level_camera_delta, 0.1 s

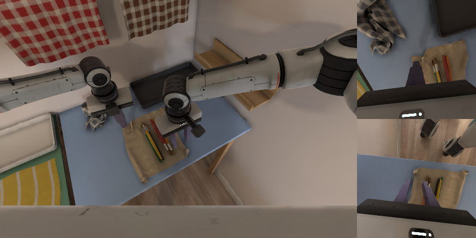R 7 524 259, 4 100 2, -89 5 -45, 40. L -216 526 332, -1 100 2, 93 0 36, 0. Base. Head 0 56. Camera 572, 0 83 56, 100 0 0

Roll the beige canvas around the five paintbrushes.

R500500502500500500500 L499500500500501500501 B500500500
